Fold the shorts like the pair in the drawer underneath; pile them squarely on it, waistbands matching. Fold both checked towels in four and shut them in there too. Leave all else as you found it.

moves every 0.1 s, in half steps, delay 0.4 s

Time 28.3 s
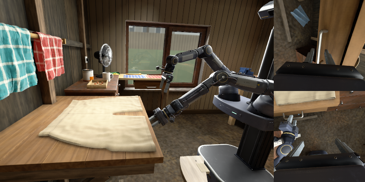C516 R552568493480598498492500600110e636493520 L524613442419557492443418495042e630529444

R506502556499488504496 L585476516491520479504
R506502558499488504500 L588476518491520479500
R508502554498488502496 L584476519491520479500
R508504556498488502500 L585476522491520477500
R508508556498488502497 L587476524491518477504
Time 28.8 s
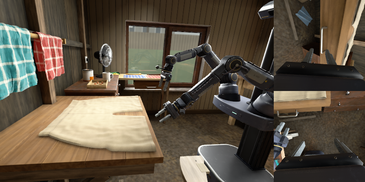C516 R554569508477597496484500599099e639489530 L545604447426567500434426509046e637506436

R510508555499488504500 L588478528491518479500
R510510553499488504496 L588478530491520479500
R510510553501488504500 L587480532491520479500
R510510553500488502496 L586480537491518479504
R511512553498488502500 L589482540491518477500
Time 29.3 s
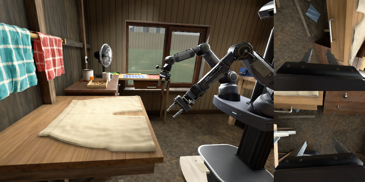C516 R555571523475597492473501596088e642487541 L567598454440579506425440527050e649490443

R509512551498488502496 L587482540491520479500
R511514553499488504500 L589482544489520480500
R513516550499488504497 L590484546489520480504
R513518550498488502500 L591486550491520479500
R511518549498486502496 L591486550491520479500
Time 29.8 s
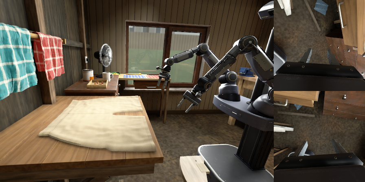C516 R557574536474596489463501593080e645488550 L588594463455589509422456544054e665482457

R513520548501488504500 L591488552491520479500
R515520548501488504496 L590490556491520479503
R514520546498488502500 L590490556491518479500
R514522546498488502497 L590492558491518479500
R516524546499488504500 L593494562491520479500e552506530
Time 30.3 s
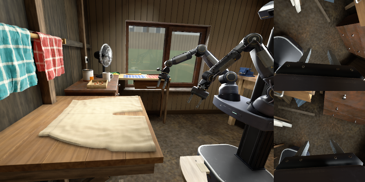C516 R561580551473595484451501587069e647490560 L614590478476597508426476563061e682478467

R516524544499488504500 L592496564491520479503
R514522538500490502500 L580496558492518483500
R510516528500492502500 L560498542495514487500
R507508513 L538498522498508492500
R505500505500498500497 L516498509
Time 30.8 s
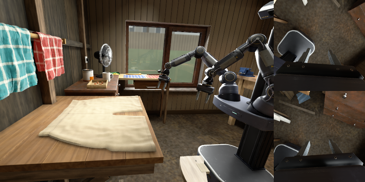C516 R564586562472594480443500582066e650494568 L636588492493600502434493575064e697478475

R502498500500500500497
R502498500
L500500498500500500500
hold
hold
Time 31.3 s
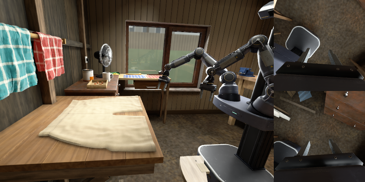C516 R565588566472594479439500580063e650496571 L644588499499600500439499580064e700479476

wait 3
R500496498 L500498500
hold
R502498498 L500500498
L502500498
hold
R502496498
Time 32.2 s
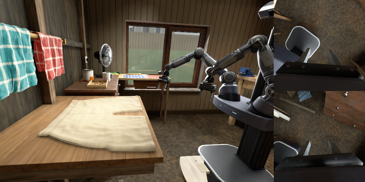C516 R565588566472594479440500580063e650496571 L644588499499600500439499580064e700479476

R502488498e498492502 L502488498e500492502
R502474498e498478502 L502474498e498476502
R502458500e498464502 L502458500e498462500
R502446498e500454500 L502448500e502454498
R502444498e502454500 L502446498e502454498
R502448498e500456500 L502450498e500456500
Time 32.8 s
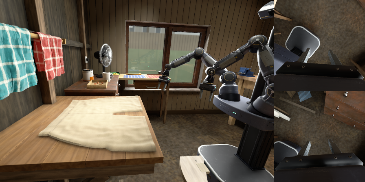C516 R565587566472594479440500580063e650494571 L644587499499600500439499580064e700477476

R502454500e498458500 L502454500e498458502
R502456500e498460500 L502458500e498460502
R502458498e498460500 L502458500e498460502
R502458498e498460500 L503460497e498460502
R502462498e496462501 L502464498e495460505
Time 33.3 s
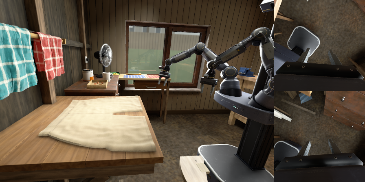C516 R565573566472594479440500580063e651481571 L644572499499600500439499580064e701464476

R503476497e495474503 L502478498e493472506
Re497490503
hold
hold
R502496500
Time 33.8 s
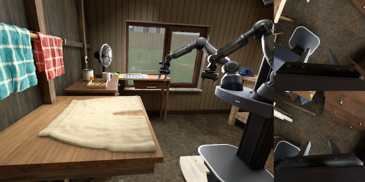C516 R565563566472594479440500580063e650471571 L644563499499600500439499580064e700454477

hold
B501498503
B503493510
B507486521
B512479532
B516472544
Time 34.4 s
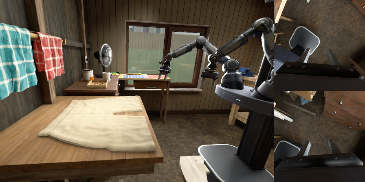C516 R565563566472594479440500580063e650471571 L644563499499600500439499580064e700454477

B519466553
B522462561
B526457569
B528454574
B529451578
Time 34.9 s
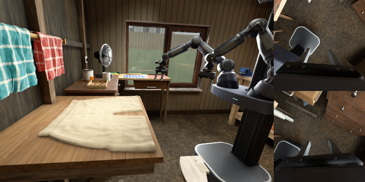C516 R546564556475594476430500571063e630471573 L633563500499600500429499571064e692454485

B531449581
B531449582
B530451579
B529452578
B527454573
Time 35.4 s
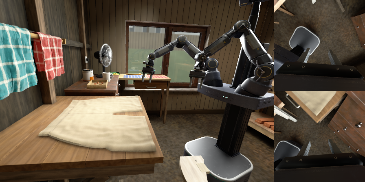C516 R513563528483594470413500549063e589471566 L612563497499600500413499549064e673454499

B524459566
B521464557
B518469549
B514474540
B510481529
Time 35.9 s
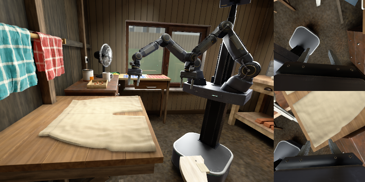C516 R490564494491594467403500526063e552471549 L594563489499600500403500526064e650454507

B506489517
B503495507
B502494502
B504486503
L498500502 B507475506
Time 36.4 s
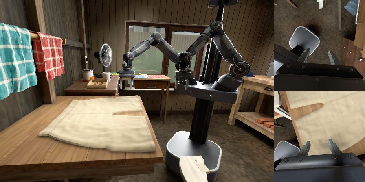C516 R481564472496594466401500511063e536471537 L584563483499600499401500511064e639454508

B509465508
B511457510
B514450512
B516443515
B517440515
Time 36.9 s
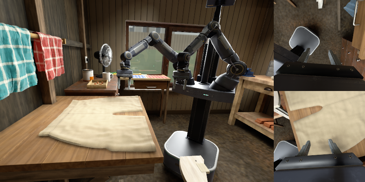C516 R475563472497594466400500510063e526471539 L578563485499600500400499509064e630454512

B518436516
B519432517
B519432517
B519432517
B519435516
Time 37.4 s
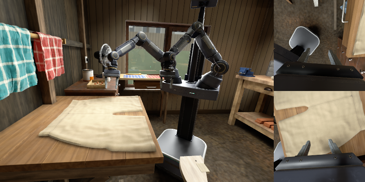C516 R450563475498594465400500505063e497471544 L552563492499600499400499504064e601454522

B518438515
B516443514
B513450513
B512456511
B510465509
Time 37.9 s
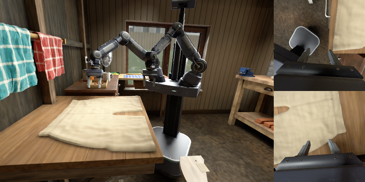C516 R419563476501594465400500498063e462471548 L520563500499600499400499498064e568454533

B508473507
B504483504
B502492502
hold
hold
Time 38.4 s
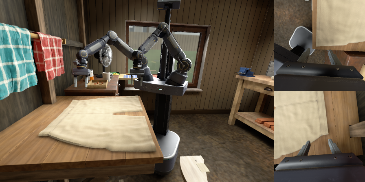C516 R398564475502594465400500494063e441471549 L498563503500600499400500494064e547454538

hold
hold
hold
hold
R505506495 L502508502
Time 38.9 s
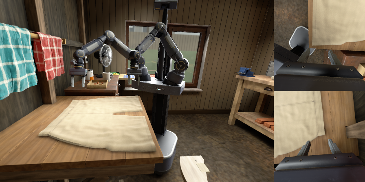C516 R396563475502594465400500494063e439471549 L496563504499600499400499493064e545454538

R506518490502500502500 L502520502500500500497
R507530486504498501500 L502532502
R508538482504498501497 L502540502500498500500
R508540480504498501500 L500542502
R510540479506498501495 L500544500
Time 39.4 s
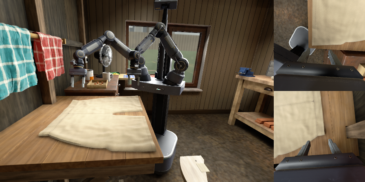C516 R396565474502594466400500494063e438472548 L495565504500600499400500493064e544455538

R510540479 L500542502
R510540479504500501500 L502542502502498500496
R508540482504500501500 L502542502
R510538479504498501500 L502542502
R507530484504498501500 L502532502
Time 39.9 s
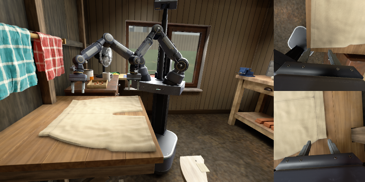C516 R398575469502595470400500492058e436479540 L495576504500600499400500493061e537460536

R506520489504500501497 L500522502
R503508495502500500500 L502510502500498502500
L502502502
hold
hold
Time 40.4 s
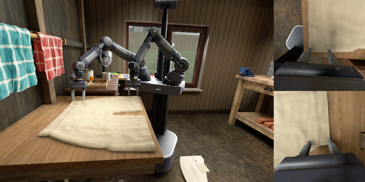C516 R399586464502597474400500491058e436485533 L495586504500600500400500492057e532465534

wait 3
R504500499 L502502502
R504504499 L502504502
R504506499 L502506500
R502504500 L502504500
R502504500 L502504502
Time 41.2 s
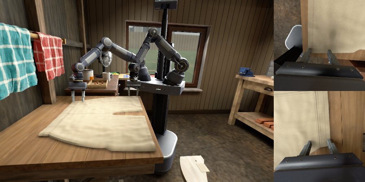C516 R399586464503597474400500491055e436486533 L495587504500600500400500491057e531465533

R502504500 L502504502500500500497
R502504500 L502504500500500500509
R502504500 L502504500
R503504497 L502504502
R503504497 L502504502
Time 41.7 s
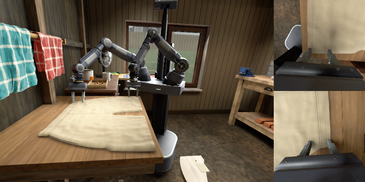C516 R399588464503597475400500491055e435487532 L495588504500600500400500491057e530466533

L502504502
hold
hold
R504504501500500500493 L502504500500500500493
R506504501 L500504500
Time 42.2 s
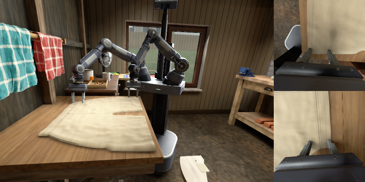C516 R399589463502597474400500491055e435488531 L495589504500600500400500491056e530466533

R508504500500500500490 L498504500500500500490
R511504502 L496504501500500500490
R509504502500500498490 L496502501500500500490
R511504502 L496502501
R511504502500500498492 L498504500500500502490
R511504502 L498504500
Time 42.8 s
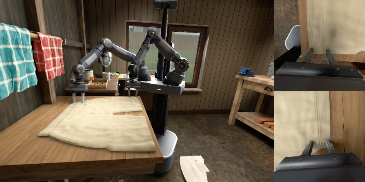C516 R400589463501597474400499491045e436487531 L494589504500600500400500491042e529467533

R511504502502500500492 L498502500500500500494
R511504502 L496504501
R513506501500500498493 L496504501500500500493
R513504503500500498500 L496502501
R511504504500500498493 L496502501500500502493
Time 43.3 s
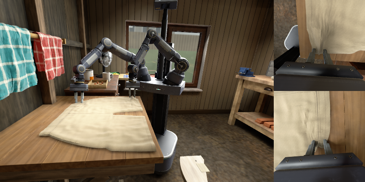C516 R401589463502597474400499491020e436487532 L493589504500600500400500491021e529467533

R511506502502500500493 L496504501500500502493
R509506502 L498504500
R511506504 L496504501500500500495
R511504504
L500502500
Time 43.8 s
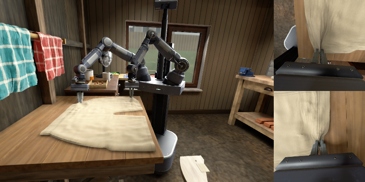C516 R403589463501597474400499491006e436486532 L491589504500600500400500491005e529468533

hold
R505506503 L500504500
hold
hold
hold
hold
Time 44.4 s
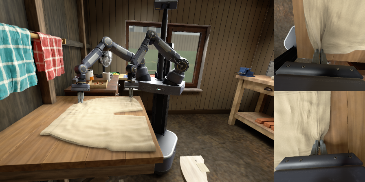C516 R404589463501597474400499491006e437485532 L491589504500600500400500491004e528469534

R506500501 L503492495
R506496499 L504480489
R507490496 L504466483
R507482496 L506456478
R505478495 L507450474
R505480495 L509452474
R505480493 L507452474
R505480493 L506452472
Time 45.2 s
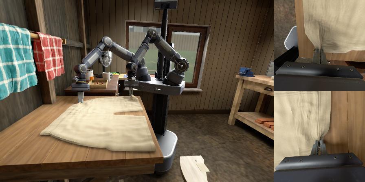C516 R404587463502597475400500491006e437484532 L491583500500600500400500491004e531465532

R505480493 L506454470
R505480493 L508456470
R505480493 L508454470
R505482493 L506456470
R505482493 L508456470
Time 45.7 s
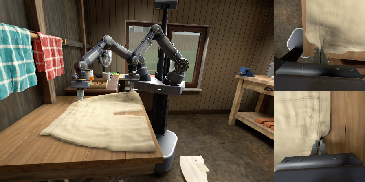C516 R405582461502597475400500491006e439482531 L492571493500600500400500491004e537458529

R504480491 L507456468
R506480490 L507456468
R506480490 L509458467e510492488
R507482492 L509458467502500500500e509492484
R507482492502500500500 L507460468504500501500e509492477
